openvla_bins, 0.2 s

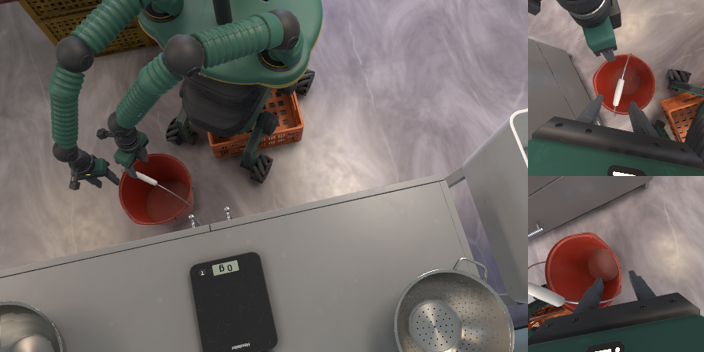R -556 23 1553, 16 38 91, -98 14 11, 56. L -411 -31 1430, -8 43 90, 43 -80 42, 56. Camera 1857, -1 -28 -96

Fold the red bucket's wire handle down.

128 133 145 128 128 128 130 128 133 145 128 128 128 129
